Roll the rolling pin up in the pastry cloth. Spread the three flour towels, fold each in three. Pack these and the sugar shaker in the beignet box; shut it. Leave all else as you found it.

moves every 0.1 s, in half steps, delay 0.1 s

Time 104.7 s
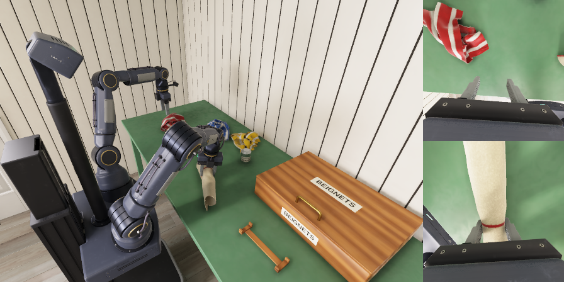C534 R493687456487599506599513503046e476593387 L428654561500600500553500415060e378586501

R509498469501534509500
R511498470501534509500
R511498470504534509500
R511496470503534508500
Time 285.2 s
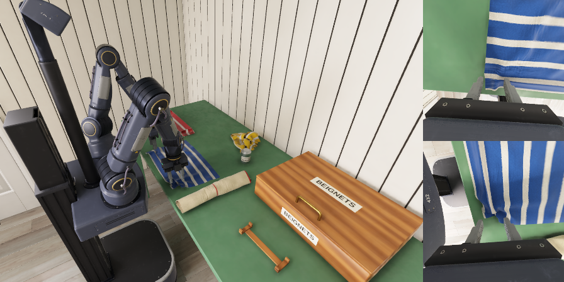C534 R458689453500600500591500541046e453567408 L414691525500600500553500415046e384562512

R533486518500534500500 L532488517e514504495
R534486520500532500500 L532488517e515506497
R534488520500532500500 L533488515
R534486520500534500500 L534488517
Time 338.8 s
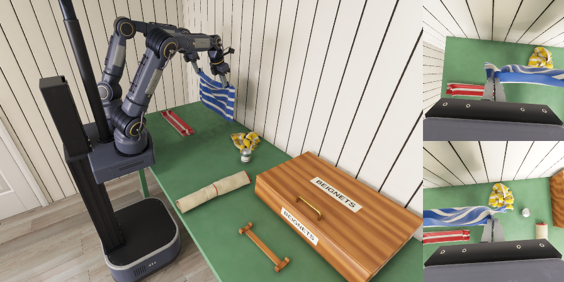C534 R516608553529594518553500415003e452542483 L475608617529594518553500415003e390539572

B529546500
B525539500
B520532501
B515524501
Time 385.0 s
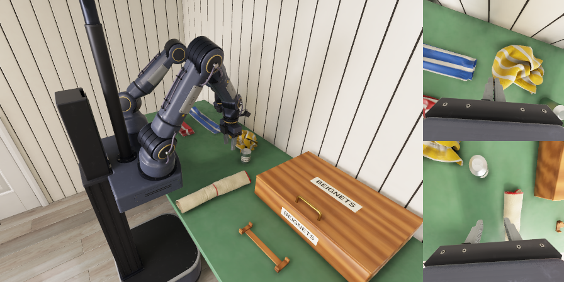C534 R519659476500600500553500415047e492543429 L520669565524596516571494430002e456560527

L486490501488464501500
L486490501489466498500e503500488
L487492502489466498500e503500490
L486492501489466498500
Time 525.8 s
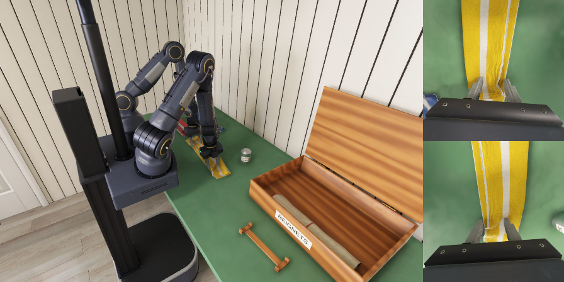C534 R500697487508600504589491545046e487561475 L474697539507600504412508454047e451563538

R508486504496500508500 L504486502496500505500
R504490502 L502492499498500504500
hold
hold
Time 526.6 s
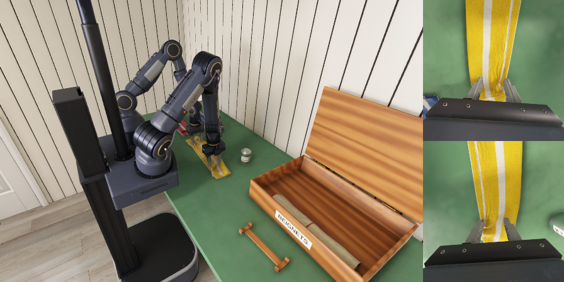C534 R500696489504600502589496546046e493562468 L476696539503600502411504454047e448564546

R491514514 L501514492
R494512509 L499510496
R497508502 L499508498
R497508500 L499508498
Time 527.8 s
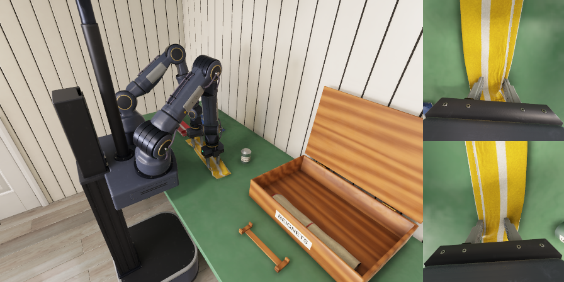C534 R499700491503600501589497546046e493566473 L476700538503600502411503455039e452567545

R503504500502500499500 L503502500500500500496
R503502500502500499496
R504502502502500499492 L501502502500500497496
hold
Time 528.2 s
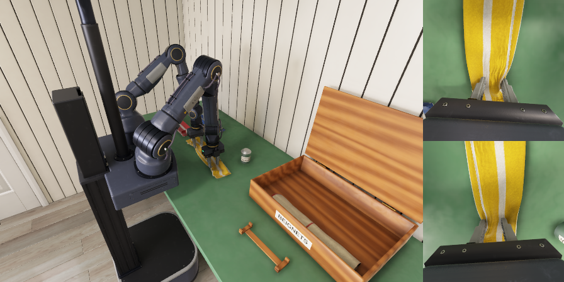C534 R500700492503600501589497546031e494566472 L477700538504600502411504455032e452567545

R503504500502500499496 L501502502502500499495
hold
R503502500502500499495 L501502502500500500496
R503504500 L503502500
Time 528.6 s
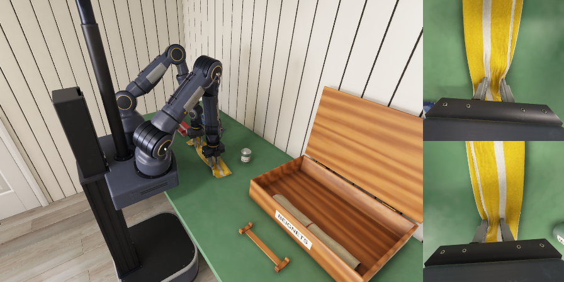C534 R500700492503600502589496546023e494566472 L477700538504600502411504455023e452567545

R503504500500500497496 L503502500502500499496
R503502500
R503504500502500499496 L501502502502500499495
R503504500
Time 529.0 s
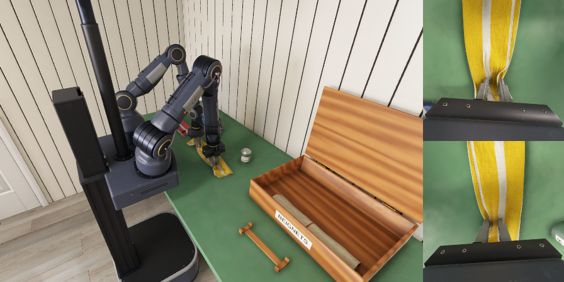C534 R501700492504600502589495546015e493566473 L478700539504600502411505455016e452567545

R503502500502500499496 L501504502499500498496
R503502500 L503502500
R503504500500500497497 L504502502502500499495
R504502499
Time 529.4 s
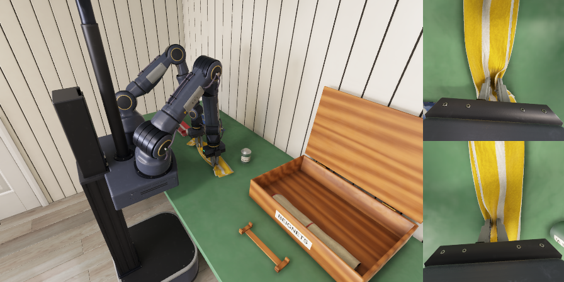C534 R502700493505600503589495546008e494566473 L479700539505600502411505455012e452567546

R503502500502500499497 L501502502502500499495
R503502500
R503502500502500499497 L503502500
L504502502
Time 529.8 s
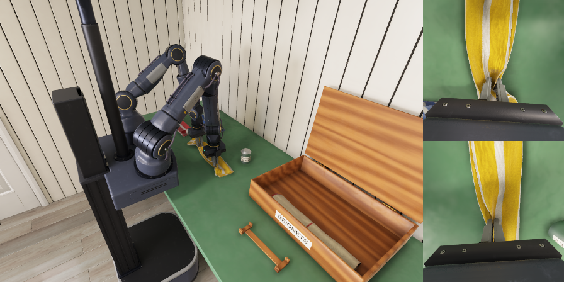C534 R502700493505600503589494546003e493566473 L479700539505600503411506455010e452567545

R503502500 L504502502500498497496
hold
hold
hold
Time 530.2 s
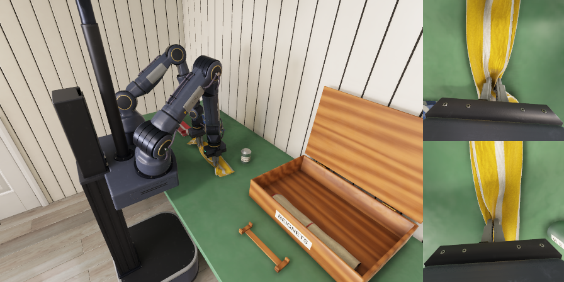C534 R503700493506600504589493546003e493566473 L480700540506600503411507454009e452567545

R499502498
R499502498499500498510 L499502498500500500506
R498500497499500498505 L496502498
R495500496500502500509 L496502498500500500510
R494502495 L493502497
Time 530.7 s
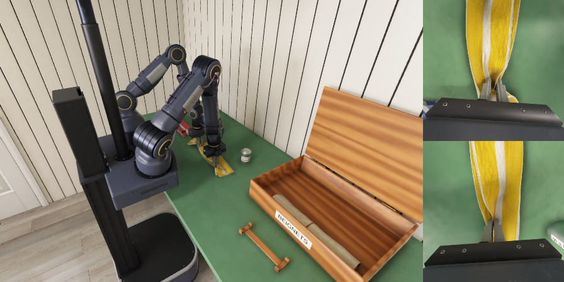C534 R503700493506600503589493545003e493566474 L480700540506600503411507454019e452567544

R492502496498500501516 L492502496500500503497
R492502496 L491502494
R494500495498500501519 L492502496498500501505
R491502494500500503500 L492502496
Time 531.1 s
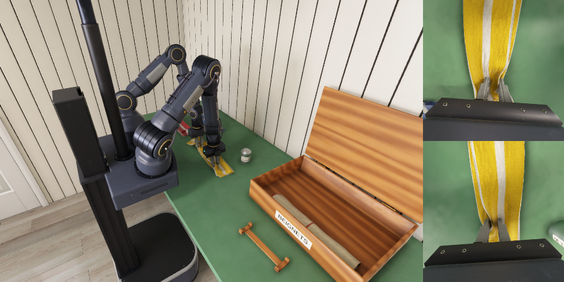C534 R502700493506600503589494545024e492566474 L479700539505600503411506454019e452567545

R492502496500500503506 L492502496501500502511
R492502496 L492502496501500502500
R494502495500500500506 L489502495500500503509
R493502493498500501500 L489502495
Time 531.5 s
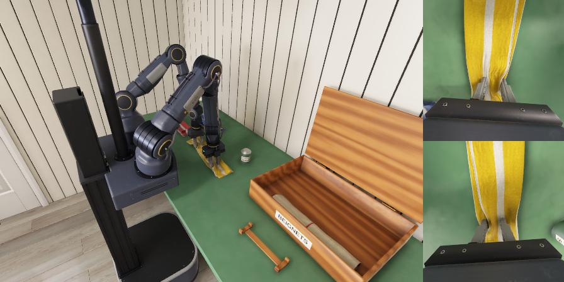C534 R501700492504600502589495545035e493566473 L478700539505600503411505454036e452567544

R492502496498500501506 L491502494498500501506
R492502496 L492502496
R494502495500500500506 L492502496498500501506
R494502495498500501500 L490502497
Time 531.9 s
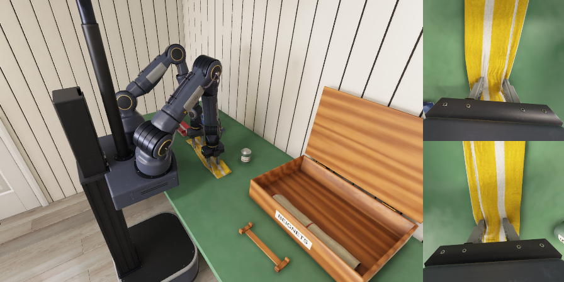C534 R500700492503600502589496545047e493565473 L477700538504600502411504454047e452567545

R494502495 L490502497501500502500
R495502496 L493502497501500502500
R496498498 L496498498
R498482497 L496482498
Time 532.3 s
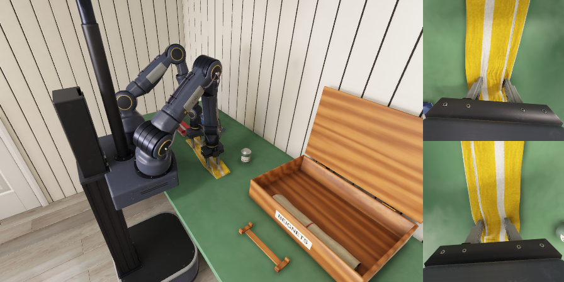C534 R499700491503600501589497545047e493565473 L476700538503600501411503455048e452567545

R499464498 L496464498
R499454498 L499454498
R497454500 L499454498
R499456498 L497456500
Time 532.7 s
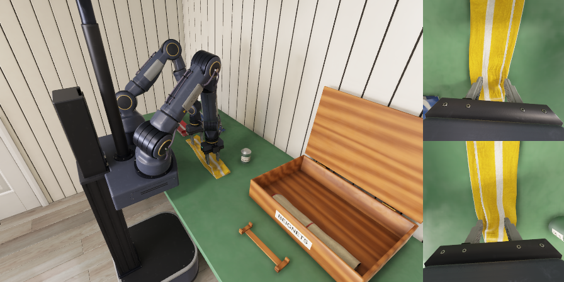C534 R499693491503600501589497545047e492560468 L475693538503600502411503455048e447562546

R499458498 L499458498
R499474498 L499474498
hold
hold
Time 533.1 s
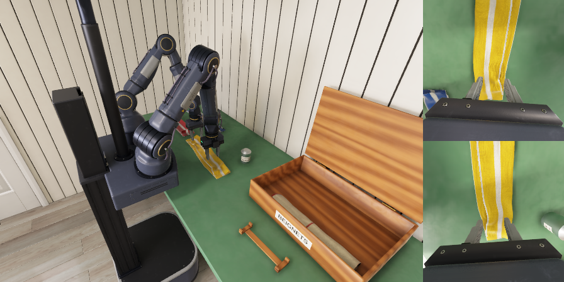C534 R499686491503600501589497545047e491555461 L475686538503600502411503454048e441557548

hold
hold
R500498500 L500498500
R501498502 L503498500 B498500500
R504500502 L504500502 B497500500
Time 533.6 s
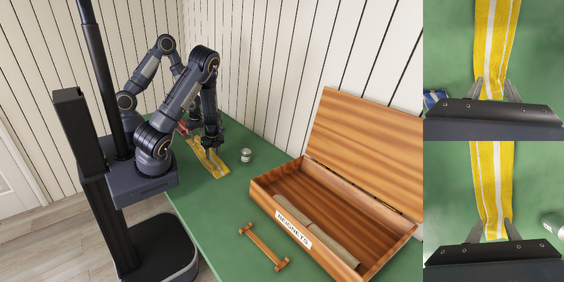C534 R499686491503600501589497545047e491555461 L476686538503600502411503454048e441557548

R504500502 L505500504 B496500500
R508498504 L509498506 B494500500
R512498506 L512498506 B493500500
R512498506 L511498505 B492500500
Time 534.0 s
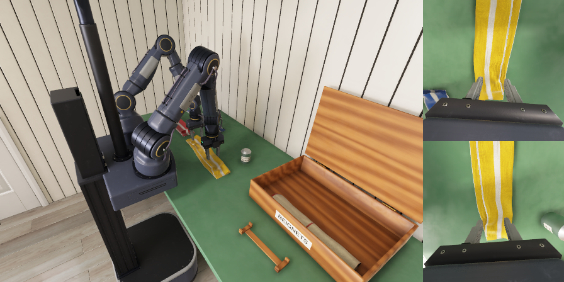C534 R499686491503600501589497545047e490556459 L476686538503600501411503454048e439558548

R513500508 L515500507 B492500500
R517500510 L517500510 B490500500
R518498512 L517498510 B489501500
R518498512 L520498510 B488501500
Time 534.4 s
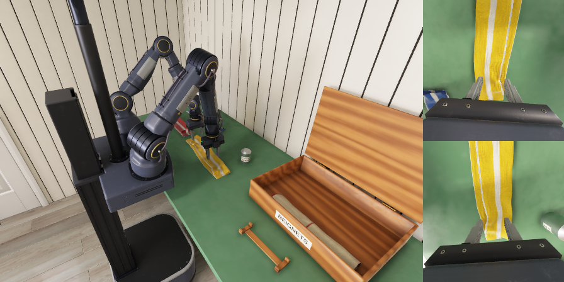C534 R499686491503600501589497545047e489557458 L476686538503600501411503454048e437559547

R520498510 L521500512 B488500500
R524500512 L522500514 B487500500
R524500512 L525498514 B486500500
R525500514 L525498514 B485500500
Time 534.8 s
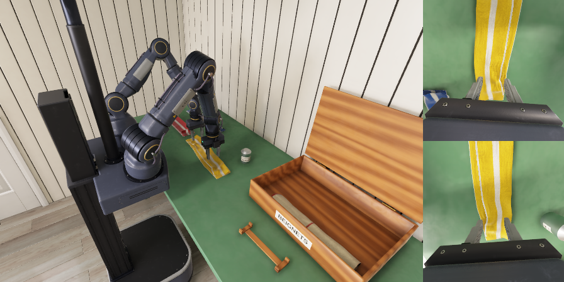C534 R500686491503600501589497545047e487559454 L476686538502600501411503455048e433562547

R525498514 L525500514 B484500500
R528498515 L527498513 B484501500
R528498515 L529498516 B484501500
R526500516 L529500516 B484500500
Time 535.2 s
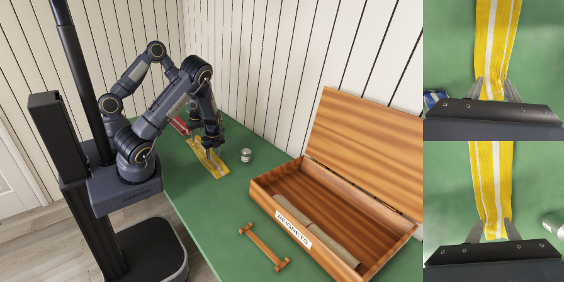C534 R500686491503600501589497545047e483562450 L476686538503600501411503454048e427565545

R529500516 L529500516 B483500500
R529498516 L529498516 B482500500
R526498516 L526498516 B483500500
R529500516 L529498516 B483500500
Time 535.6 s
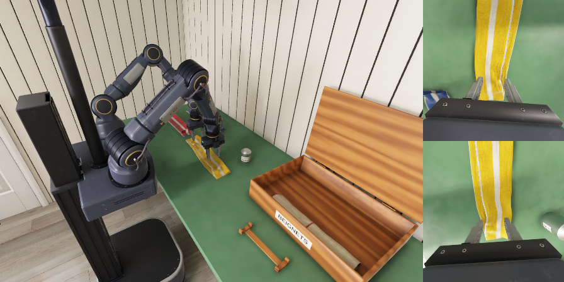C534 R499686491503600501589497545047e480564447 L476686538503600501411503455048e424568543

R532500517 L532498517 B483501500
R529498516 L528500515500502500500 B484501500
R526498516 L526498516 B484500500
R528498515 L529498516 B484500500
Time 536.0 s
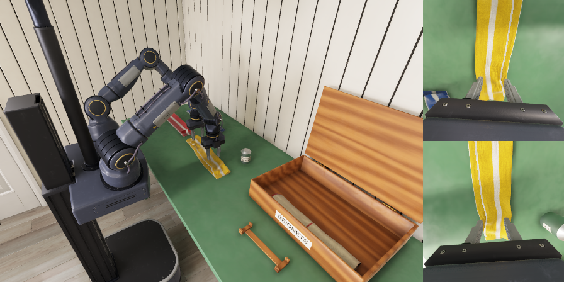C534 R500686491503600501589497545047e477568444 L477686538502600501411503455048e420572541

R525498514 L528498515 B484500500
R523498515 L525498514 B485500500
R525500514 L523500515 B485500500
R523498511 L521498512 B486501500
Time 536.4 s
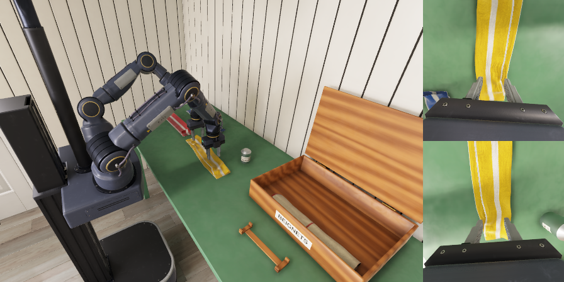C534 R500686491503600501589497545047e473571441 L477686538502600501411503455048e416576538

R520498510 L520500510 B487501500
R518498512 L521498512 B488500500
R517500510 L519498509 B489500500
R517500507 L517498507 B490500500
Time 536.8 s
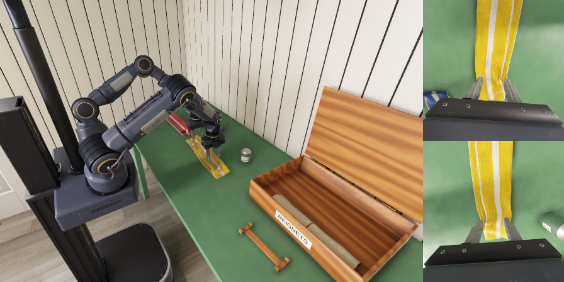C534 R500686491503600501589497545047e469575439 L477686538502600501411503455048e413580535

R516498508 L515498507 B491500500
R511498509 L512498506 B492500500
R509498506 L510500507 B493500500
R508498504 L509498506 B495500500
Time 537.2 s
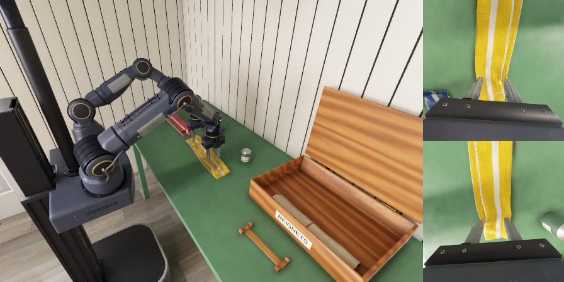C534 R500686491503600501589497545047e467577438 L477686537502600501411503455048e411582533

R508498504 L507498503 B496500500
R504500502 L504498502 B497500500
R502498499 B497500500
L500498500
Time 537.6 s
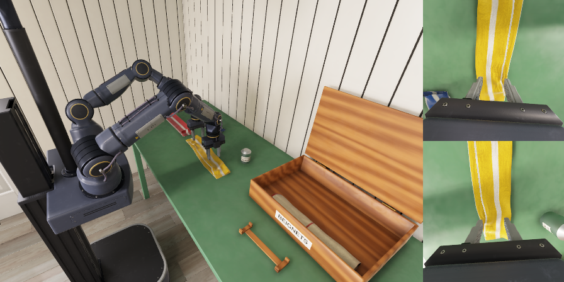C534 R500686491503600501589497545047e466579438 L477686538502600501411503455048e410584532

R499498498
hold
hold
hold
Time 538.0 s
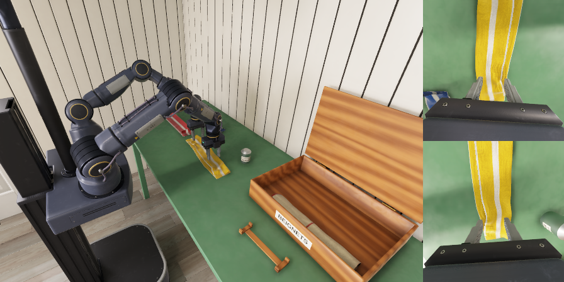C534 R500686491503600501589497545047e466579438 L477686537502600501411503455048e410584532

R500502500498498501513 L498502501498498501513
R504506502500496503525 L501506504498496504525
R507510503498496504500 L500510507498494504500
R508508501498496504538 L502508506500494503538
R505508504498494504500 L499508506500494503500
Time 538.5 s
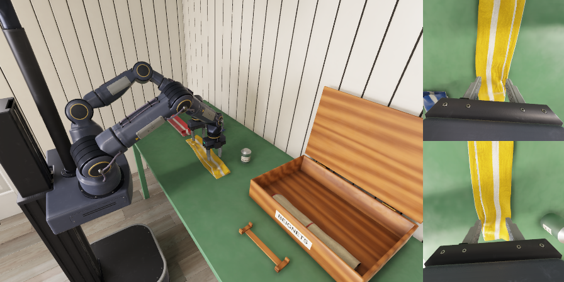C534 R501688491501600500588499547061e467581438 L478688538500600500412500453062e411586532

R504508502498494504522 L499508506498496504522
R506508501500496503500 L500508507498496504500
R507510503500496503512 L501510504498496504512
R507508503498494504500 L501508504498494504500
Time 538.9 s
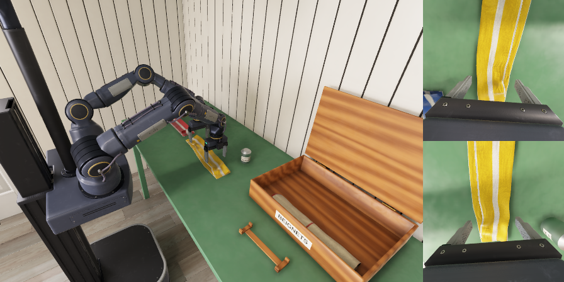C534 R503690492498600499586502550098e468585439 L478690540498600499414497450098e413590532

R506508501498494504500 L499508506
R503516500 L500516503498496501500
R500522500 L498522501
R499524498 L499524498500500500500
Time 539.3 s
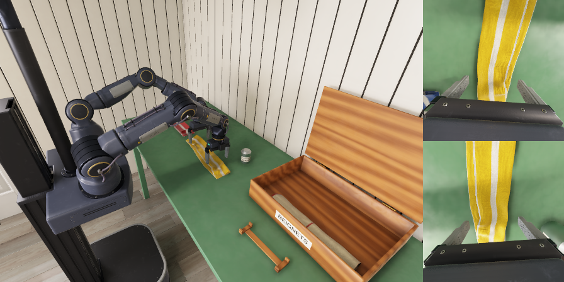C534 R504692492495600497584505553110e469590440 L479692541496600497415495447110e414594532

R499522498 L499522498
R497514500 L499514498
hold
R499498498
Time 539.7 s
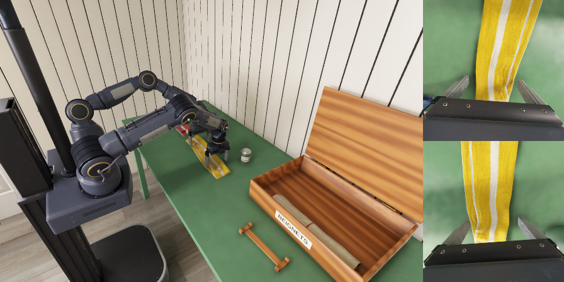C534 R504697492495600497584505553110e470593441 L479697541495600497415495447110e415597532

hold
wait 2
R496504498 L496504498
R495510496 L495510496
R495512496 L495512496
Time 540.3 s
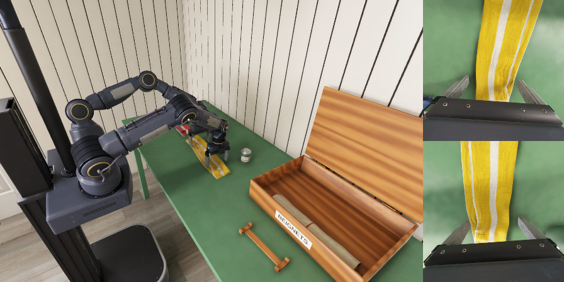C534 R504698492496600497585505553110e470593441 L479698541495600497415495447110e415597532

R494510495 L495510496
R486506491 L484506492
R477502485 L474502484
R471498484 L468500479
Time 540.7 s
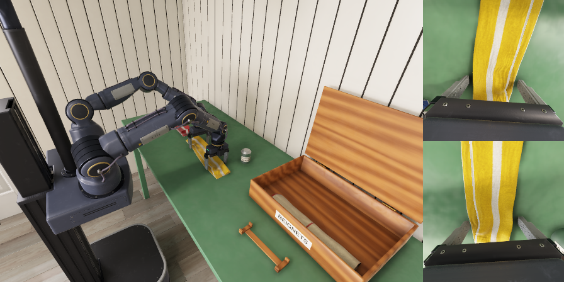C534 R502700491496600497585505553110e470592440 L476700540496600497415495447110e414596533

R473498483 L468498479
R473498483 L469498481
R473498483 L469500481
R473498483 L469500481
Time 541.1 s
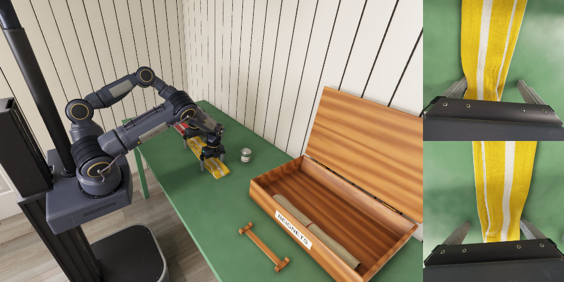C534 R497700488496600497585505553110e469589439 L471700536496600497415495447110e412591533

R473498483 L468498479
R474500484 L469498481
R474500484 L470500482
R473498483 L470500482
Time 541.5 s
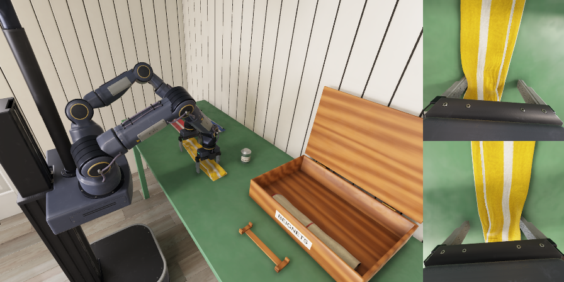C534 R492700484496600498585505553110e468585438 L464700532496600497415495447110e410586533

R472498481 L469500481
R473498483 L469500481
R474500484 L470498479
R486500491 L481498487
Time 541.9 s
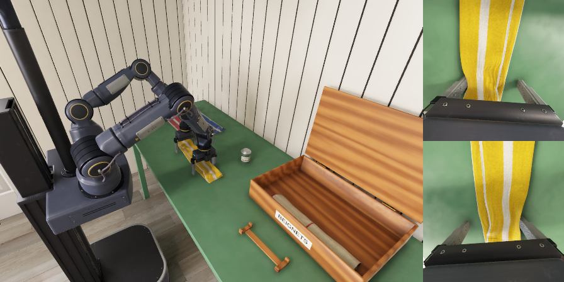C534 R486700481496600498585505553110e467581437 L458700529496600498415496447110e409582533

hold
hold
hold
R478498486 L478500486
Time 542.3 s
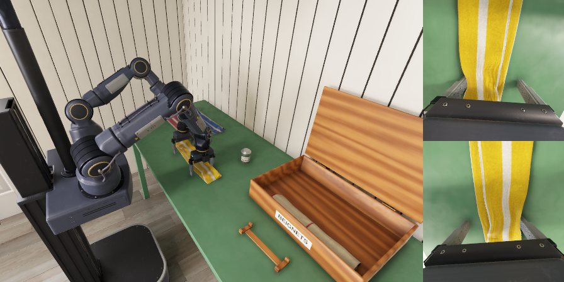C534 R484700480496600498585505553110e467580437 L456700527496600497415495447110e408581532

R458498473 L458500473
R451498469 L449498467
R453500470 L449498467
R452500471 L451498469
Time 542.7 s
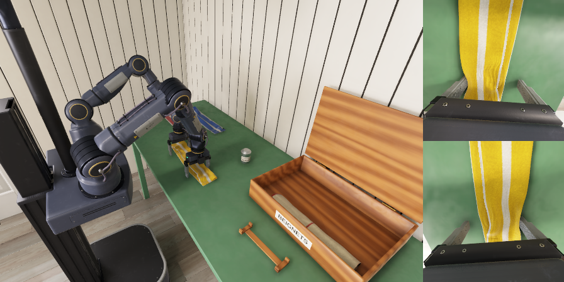C534 R478700476496600498584505553110e465576436 L449700523496600497415495447110e407577531

R451498469 L451500469
R451498469 L451498469
R453500470 L451498469
R453500470 L451500469
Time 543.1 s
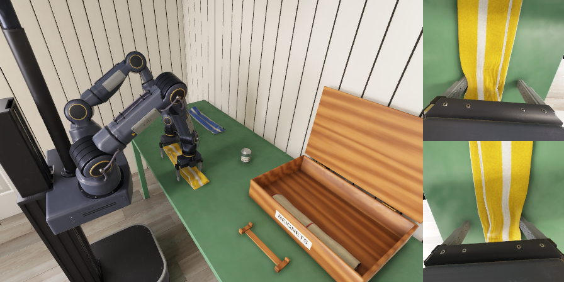C534 R466700469496600498585505553110e460570437 L438700516496600497415495447110e406571526

R452498471 L452500468
R452500471 L451498469
R455500471 L451498469
R453500470 L452500471
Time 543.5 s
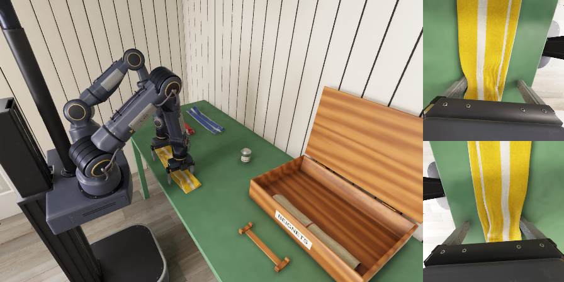C534 R458700463496600498585505553110e457567439 L428700510496600497415495447110e407568522

R453498470 L453500470
R464498477 L462498475
R473500483 L473498483
R478500486 L481500487
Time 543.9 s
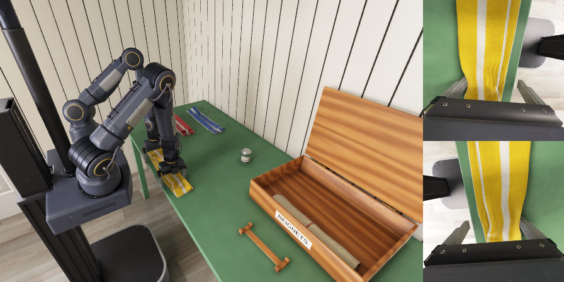C534 R449700457496600498585505553110e452565443 L419700504496600497415495447110e408565515

R479500488 L478500486
R478500486 L478498486
R479500485 L478498486
R478500486 L481500487
